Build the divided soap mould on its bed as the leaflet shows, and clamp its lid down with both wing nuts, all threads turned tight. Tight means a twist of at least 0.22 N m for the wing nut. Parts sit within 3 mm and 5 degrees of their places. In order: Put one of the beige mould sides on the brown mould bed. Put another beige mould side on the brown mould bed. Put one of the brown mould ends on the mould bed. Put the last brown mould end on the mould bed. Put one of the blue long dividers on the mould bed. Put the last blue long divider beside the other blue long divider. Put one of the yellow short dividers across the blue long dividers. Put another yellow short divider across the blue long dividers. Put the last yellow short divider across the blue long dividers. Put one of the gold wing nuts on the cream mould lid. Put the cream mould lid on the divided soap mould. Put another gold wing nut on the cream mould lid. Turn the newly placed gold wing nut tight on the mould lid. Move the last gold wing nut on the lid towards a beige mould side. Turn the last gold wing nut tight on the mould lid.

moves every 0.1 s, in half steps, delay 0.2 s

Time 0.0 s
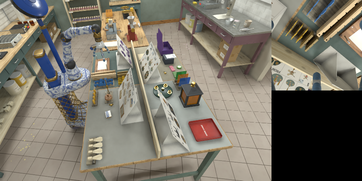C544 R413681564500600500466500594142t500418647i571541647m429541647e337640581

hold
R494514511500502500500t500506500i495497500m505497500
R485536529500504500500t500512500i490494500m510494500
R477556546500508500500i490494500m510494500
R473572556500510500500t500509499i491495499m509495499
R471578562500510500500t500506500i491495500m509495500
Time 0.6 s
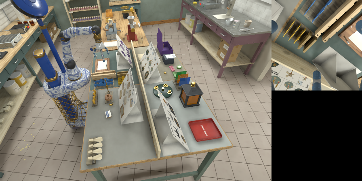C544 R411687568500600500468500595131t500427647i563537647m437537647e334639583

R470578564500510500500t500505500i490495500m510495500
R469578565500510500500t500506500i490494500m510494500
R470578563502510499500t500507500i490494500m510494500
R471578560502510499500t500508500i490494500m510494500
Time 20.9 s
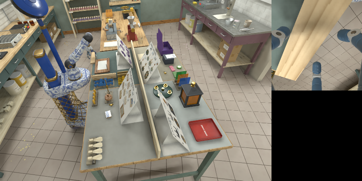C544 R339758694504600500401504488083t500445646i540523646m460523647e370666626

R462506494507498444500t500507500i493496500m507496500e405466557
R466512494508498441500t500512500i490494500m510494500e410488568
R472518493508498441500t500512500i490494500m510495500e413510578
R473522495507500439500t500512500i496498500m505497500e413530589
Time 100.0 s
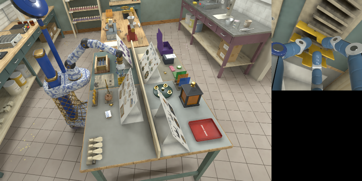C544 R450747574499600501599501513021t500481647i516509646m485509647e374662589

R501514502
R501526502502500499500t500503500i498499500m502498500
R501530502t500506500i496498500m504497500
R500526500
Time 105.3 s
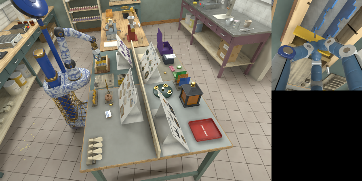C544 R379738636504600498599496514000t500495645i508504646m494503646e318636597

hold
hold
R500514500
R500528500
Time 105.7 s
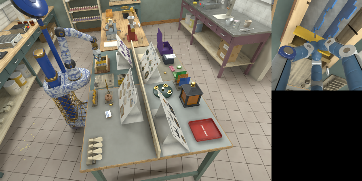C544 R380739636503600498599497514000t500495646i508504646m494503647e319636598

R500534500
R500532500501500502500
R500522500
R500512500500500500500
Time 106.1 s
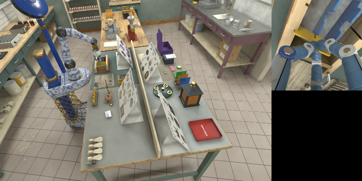C544 R380745636503600498599498514000t500495646i508504646m494503647e322637599

R498506501
R498506501
hold
hold
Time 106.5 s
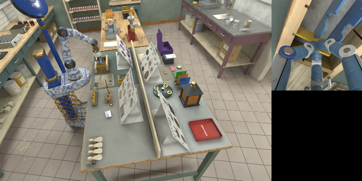C544 R380747635502600498599498514000t500495646i508504646m494503647e324637600

hold
R500510500
R500522500
R501522502
R500514500
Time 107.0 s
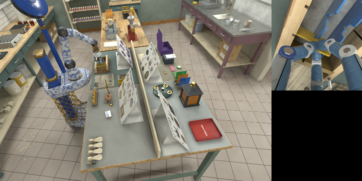C544 R379748635502600498599498514000t500495646i508504646m494503647e325637600

hold
Rm513496492
hold
hold
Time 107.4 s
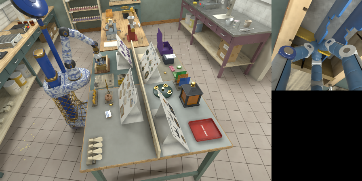C544 R380752635502600498599498514000t500495646i508504646m494503647e327637602

R500502500t500502499i494498497m506498497
Rt500499500i500499500m500500501
Ri501500500m499500500
Rt500498500i501501500m499501500
Rt500497500i502501499m499501499
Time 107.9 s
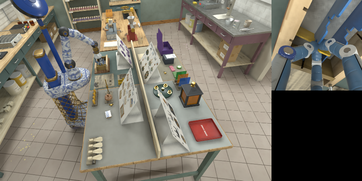C544 R380752635502600498599498514000t500495645i509505646m493504647e327637602

R500502500t500496501i502502500m498502500
Rt500491501i505503500m494504500
Rt500489502m495503500
R500498500t500488502i502501500m497502500
R500482500t500490502
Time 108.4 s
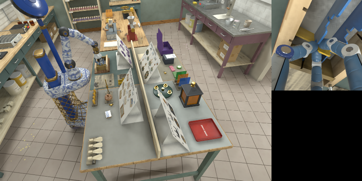C544 R380752635502600498599498514005t500493645i511506646m490505647e327637602

R505464496t500490502i502501501m497502500
R521452479t500498500
R541450461t500502500
R558456444i501501500
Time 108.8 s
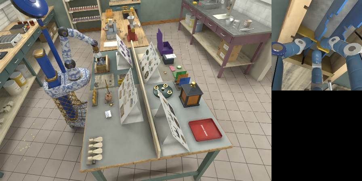C544 R380748635502600498599498514018t500480647i514508646m487508647e324637600

R568466433
R573480429
R575488428498500501500
R575496428
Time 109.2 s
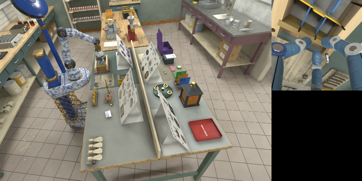C544 R391739624502600499599498514020t500481647i516509647m484509647e325637598

R576500425500502500500
R576504425
R575508428
R573512429
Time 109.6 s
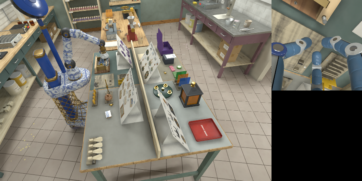C544 R407737609501600499599499514021t500482647i516509647m484509647e335639598

R575514428500500500500
R575514428
R573514429
R573516429
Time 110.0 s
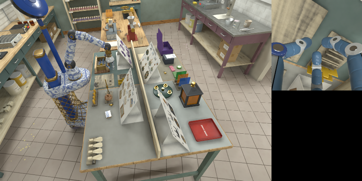C544 R424739593500600500599500513021t500482647i516509647m484509647e350644596

R574516431
R571518434
R563518440500500500500
R550522450
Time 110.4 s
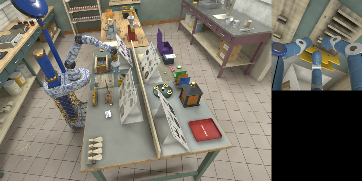C544 R440742577500600500599500513021t500482647i516509647m484509647e364653591

R537522465
R520514482
R506504495
hold
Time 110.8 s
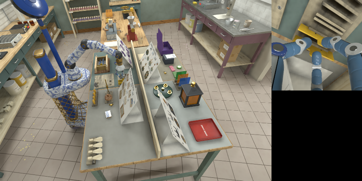C544 R451746567499600500599501513021t500482647i516509647m484509647e375663586

hold
R500514500501500497500
R500528500t500503500i497499500m503498500
R500532500502500499500t500505500i495497500m505497500
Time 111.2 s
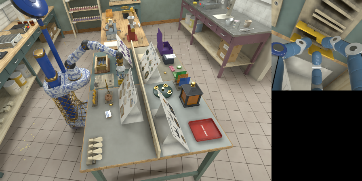C544 R451747566500600500599500513021t500482647i516509647m484509647e376664585

R500526500t500506500
R500516500t500506500i495497500m505497500
Rt500506500i495497500m505497500
Rt500505500i495497500m505497500
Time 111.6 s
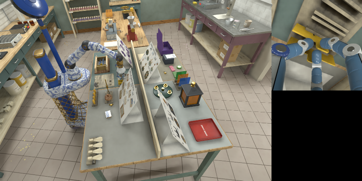C544 R452753566500600501599499513012t500486647i512507647m488507647e377665585

Rt500505500i494497500m505497500
Rt500502500i498499499m502499499
Rt500503498i494497496m506497496
Rt500506496i490494493m510495493
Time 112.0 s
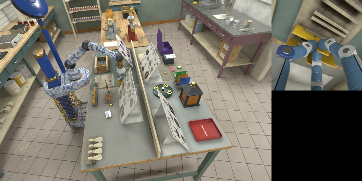C544 R452754566501600501599499513002t500492647i508505648m492504648e377665585

Rt500508495i488493492m512493492
Rt500507496m511494493
hold
R500496500
